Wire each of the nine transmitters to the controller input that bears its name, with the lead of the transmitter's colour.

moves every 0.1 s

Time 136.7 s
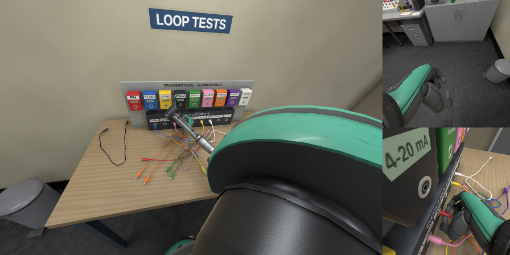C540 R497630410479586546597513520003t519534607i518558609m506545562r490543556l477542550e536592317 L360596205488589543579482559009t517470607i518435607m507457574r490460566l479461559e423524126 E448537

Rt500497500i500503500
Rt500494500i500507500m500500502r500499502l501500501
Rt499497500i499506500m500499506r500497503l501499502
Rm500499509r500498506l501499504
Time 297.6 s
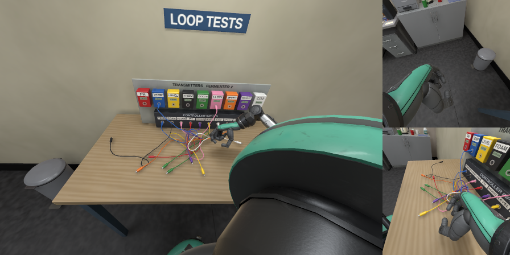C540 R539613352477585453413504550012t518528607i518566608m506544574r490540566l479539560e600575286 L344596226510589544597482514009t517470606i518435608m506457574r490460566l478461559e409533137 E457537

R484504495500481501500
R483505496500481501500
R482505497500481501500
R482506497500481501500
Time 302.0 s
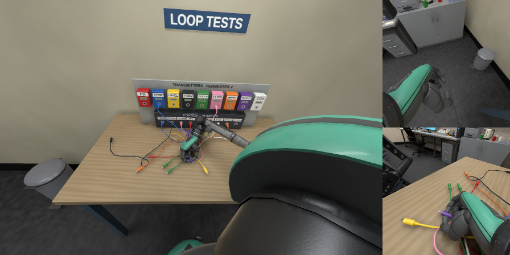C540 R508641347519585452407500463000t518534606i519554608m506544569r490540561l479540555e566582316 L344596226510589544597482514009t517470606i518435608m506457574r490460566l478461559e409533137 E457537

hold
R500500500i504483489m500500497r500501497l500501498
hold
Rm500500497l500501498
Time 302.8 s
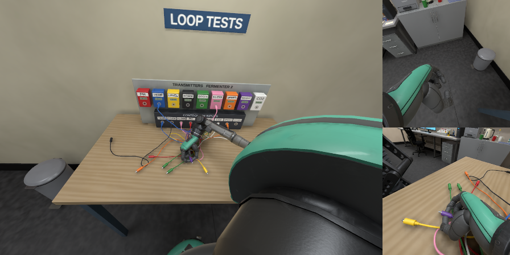C540 R508641347519585452407500463001t518534606i519555608m506545563r490542556l478542551e566582316 L344596226510589544597482514009t517470606i518435608m506457574r490460566l478461559e409533137 E457537

R504488493
R510476487500501500500
R518464483500503500500
R525459484500506500500
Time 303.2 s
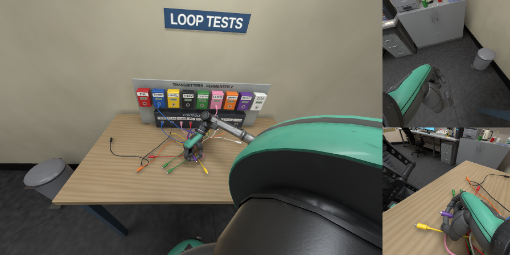C540 R513629342518586452406501466001t517534606i519555608m506545563r490542556l478542551e576579313 L344596226510589544597482514009t517470606i518435608m506457574r490460566l478461559e409533137 E457537

R528462489499512500500
R527468494499517500500
R525473498500520499500
R525476501500520499500
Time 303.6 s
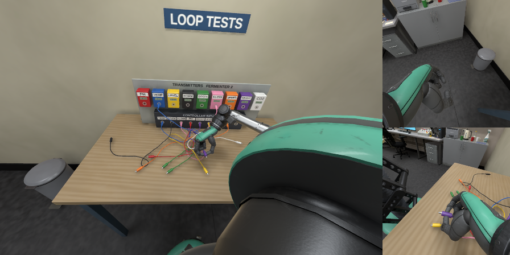C540 R524616340506586450400501490000t516534606i519555608m506545563r490542556l478542551e593569305 L344596226510589544597482514009t517470606i518435608m506457574r490460566l478461559e409533137 E457537

R525480503500519499500
R526482504500519499500
R525484505500520499500
R525485506500520499500
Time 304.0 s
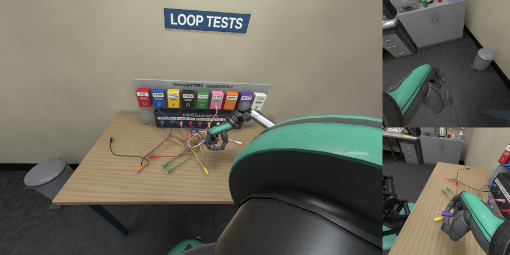C540 R534609342492587450402502519000t516535605i519555609m506545563r490542556l478542551e600571292 L344596226510589544597482514009t517470606i518435608m506457574r490460566l478461559e409533137 E457537

R524486506500519499500
R523487506500519499500e507502476
R522488507500519499500
R522489507500519499500i504481487r500501499
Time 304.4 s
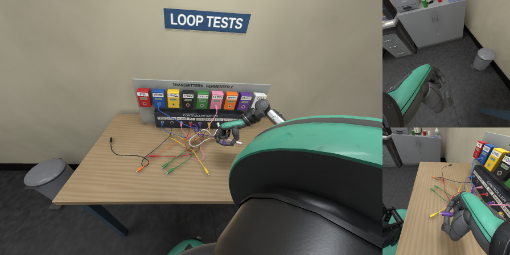C540 R543604345480587454411503546000t515535605i518555609m506545563r489542556l478542551e603572281 L344596226510589544597482514009t517470606i518435608m506457574r490460566l478461559e409533137 E457537

R522489507501519499500
R522490507501520498500
R521491507500520498500
R520491507500520499500
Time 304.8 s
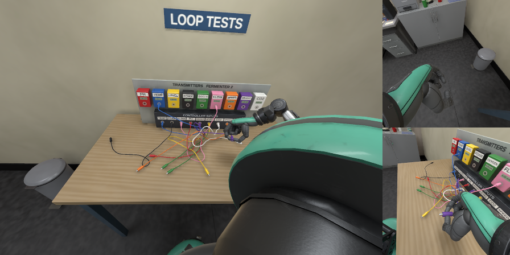C540 R551600348471587461425505566000t514536604i519555609m506545563r490543556l478542551e604574273 L344596226510589544597482514009t517470606i518435608m506457574r490460566l478461559e409533137 E457537

R520491507500519499500
R520492507500519499500
R520493507500520499500e501498484
R520493507500520499500t505514494i503486491
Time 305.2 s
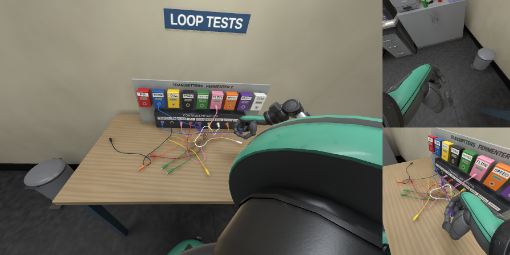C540 R559597351462588470447506585000t515540603i520548606m506545562r490543556l478542551e604575266 L344596226510589544597482514009t517470606i518435608m506457574r490460566l478461559e409533137 E457537

R519493507500520499500t505515493i503486491
R518494508500520499500i503486489
R517495508500520499500t505516491i503487489
R517495508499519499500t505514492i503489491
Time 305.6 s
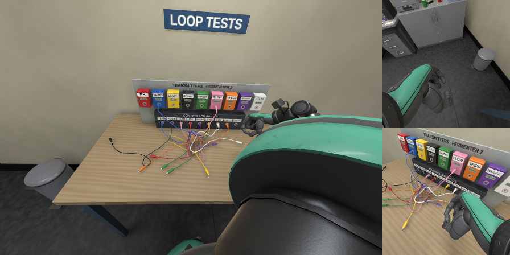C540 R567595355456588484477507597000t515540605i520548607m506545562r490543556l478542551e604575261 L344596227510589544597482514009t517470606i518435608m506457574r490460566l478461559e409533138 E457537

R512496505499513500500m500500501r500500501
R505498502500506500500
hold
hold
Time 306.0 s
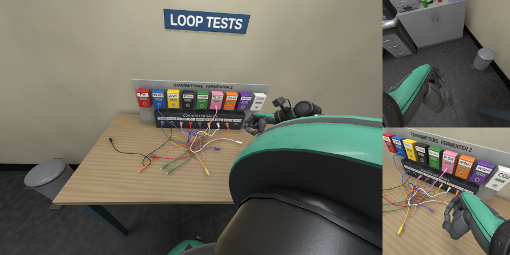C540 R569594356455588487486507599000t515540605i520548607m506545563r490543557l478542551e604575259 L344596227510589544597482514009t517470606i518435608m506457574r490460566l478461559e409533138 E457537

R500500500t504510495i502493494m500501498r500501498l500501499
Rt503505497i501497496m500501497l500501498
Rt503501500i501500499r500501498
Rt502499500i500502500m500500499
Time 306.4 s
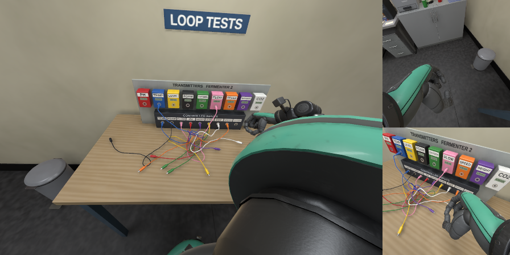C540 R569594356455588487486507599000t516540604i520550607m507546560r490544555l478543549e604575259 L344596226510589544597482514009t517470606i518435608m506457574r490460566l478461559e409533138 E457537

Rt502497501i500504501m500499502r500500501l500499501
Rt501492501i499509501m500499505r500499504l501499502
Rt501490502i499514501m500499508r500497507l501498507
Rt500490502i498512500m500499510r500497509l501498506
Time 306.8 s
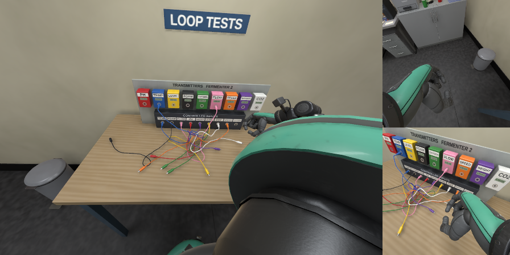C540 R569594356455588487486507599007t517531606i519562608m507544567r490541560l478541554e604575259 L344596226510589544597482514009t517470606i518435608m506457574r490460566l478461559e409533138 E457537

Rt500495501m500499508
Rt500498500i499502500m500500505r500499504l500500502
R498498499500498500500r500500502l500500502
R495497497500495500500i500499500m500500501
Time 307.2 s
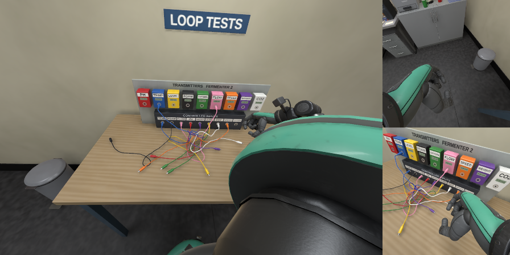C540 R569593356455588486484507598012t517528606i518566608m507544574r490540566l478540558e604575259 L344596227510589544597482514009t517470606i518435608m506457574r490460566l478461559e409533138 E457537

R491499496500490500500t500501500
R489502495501484501500i500499500l500500501
R488504495501481501500
R488506494500481501500
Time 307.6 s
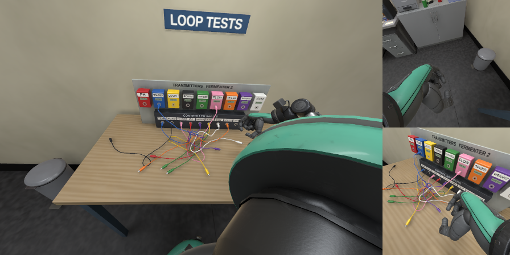C540 R564595354459588477462506592011t517529607i518565608m507544574r490540566l478540559e604575262 L344596227510589544597482514009t517470606i518435608m506457574r490460566l478461559e409533138 E457537

R487507494500481501500l501499501
R486508494500481501500t500499500i499501500
R486508494500481501500
R487508494500481501500i500501500
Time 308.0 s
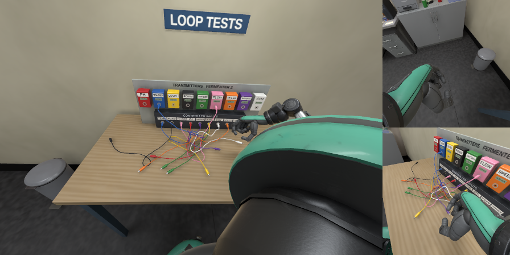C540 R559598350465588466438505578012t517528606i517566608m507544574r490540566l479539559e604575268 L344596227510589544597482514009t517470606i518435608m506457574r490460566l478461559e409533138 E457537

R487509493500480501500
R486510493500480501500
R485510493500481501500
R486510494500481501500
